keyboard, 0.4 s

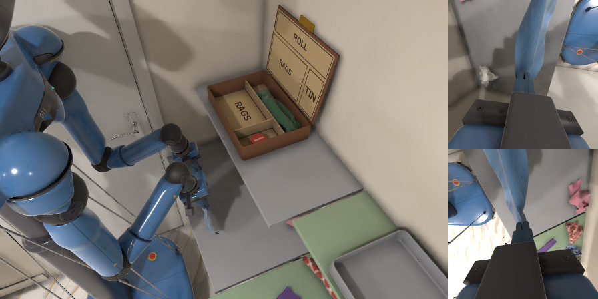R -124 966 582, 27 96 10, 93 -29 22, 2. L -163 962 747, 27 96 10, -93 28 -23, 2. Base. Camera 1196, -4 75 65, 100 5 0

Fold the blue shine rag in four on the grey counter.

R> d34 r6 w19 q5 l4 z3 L> d16 r6 w17 q5 l5 x2
